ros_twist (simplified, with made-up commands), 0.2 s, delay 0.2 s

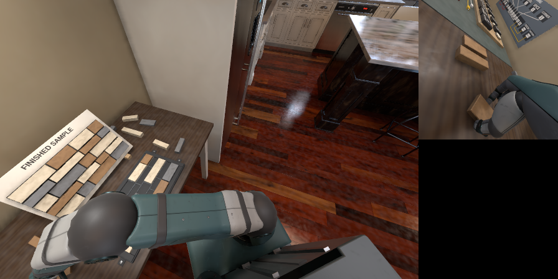R 160 662 836, 21 2 -98, -11 99 0, 23, tips 15 19 124, 15 71 125, 7 44 70. Base. Camera 10 149 1573, 57 -20 -80, -33 -94 0

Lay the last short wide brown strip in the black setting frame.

twist: {linear: {x: 0.004, y: -0.011, z: 0.098}, angular: {x: 0.00, y: 0.00, z: -0.02}}
gripper: {position: 0.008}
thumb: {thumb_x: 0.000, thumb_y: 0.000, thumb_z: 0.000}
index: {index_x: 0.000, index_y: 0.000, index_z: 0.000}
middle: {middle_x: 0.000, middle_y: 0.000, middle_z: -0.012}
cmd_vel: {linear: {x: 0.000, y: 0.000}, angular: {z: 0.00}}
